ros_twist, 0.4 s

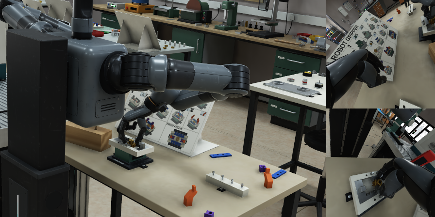R 290 2 85, -4 2 -100, -67 74 4, 27, tips 17 26 122, 26 70 125, 6 69 125, -13 41 64. L 450 301 155, 0 0 -100, -64 77 0, 19, tips 17 -29 123, 25 -64 125, 6 -64 125, -13 -41 67. Base. Camera -893 -1221 734, 71 64 -29, 69 -72 8

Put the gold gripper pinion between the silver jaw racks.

right_twist: {linear: {x: 0.000, y: 0.000, z: 0.027}, angular: {x: 0.00, y: 0.00, z: 0.00}}
right_gripper: {position: 0.036}
right_thumb: {thumb_x: 0.001, thumb_y: -0.003, thumb_z: 0.001}
right_index: {index_x: 0.000, index_y: 0.000, index_z: 0.000}
right_middle: {middle_x: 0.000, middle_y: 0.000, middle_z: 0.000}
right_ring: {ring_x: 0.000, ring_y: 0.000, ring_z: 0.003}
left_twist: {linear: {x: 0.000, y: 0.000, z: 0.000}, angular: {x: 0.00, y: 0.00, z: 0.00}}
left_gripper: {position: 0.019}
left_thumb: {thumb_x: 0.000, thumb_y: 0.000, thumb_z: 0.000}
left_index: {index_x: 0.000, index_y: 0.000, index_z: 0.000}
left_middle: {middle_x: 0.000, middle_y: 0.000, middle_z: 0.000}
left_ring: {ring_x: 0.000, ring_y: 0.000, ring_z: 0.000}
cmd_vel: {linear: {x: 0.000, y: 0.000}, angular: {z: 0.000}}
